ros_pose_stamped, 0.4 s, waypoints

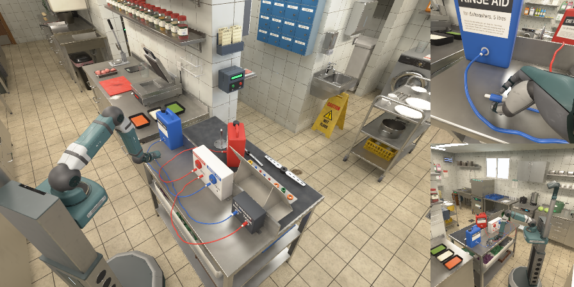R 638 4 15, 37 42 -83, 78 -63 2, 16, tips 16 26 124, 15 69 125, 6 43 74. Base. Camera -340 -802 1138, 72 26 -64, 34 -94 1
pose: {position: {x: 0.6381, y: 0.0037, z: 0.0147}, orientation: {x: -0.862, y: -0.415, z: -0.268, w: 0.116}}
gripper: {position: 0.0157}
thumb: {thumb_x: 0.0160, thumb_y: 0.0255, thumb_z: 0.1243}
index: {index_x: 0.0152, index_y: 0.0691, index_z: 0.1251}
middle: {middle_x: 0.0063, middle_y: 0.0433, middle_z: 0.0739}
base: {forward: 0.0000, left: 0.0000, turn_left: 0.000}

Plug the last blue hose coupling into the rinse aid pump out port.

pose: {position: {x: 0.6383, y: 0.0022, z: 0.0126}, orientation: {x: -0.862, y: -0.415, z: -0.268, w: 0.116}}
gripper: {position: 0.0067}
thumb: {thumb_x: 0.0154, thumb_y: 0.0318, thumb_z: 0.1245}
index: {index_x: 0.0153, index_y: 0.0623, index_z: 0.1252}
middle: {middle_x: 0.0062, middle_y: 0.0435, middle_z: 0.0733}
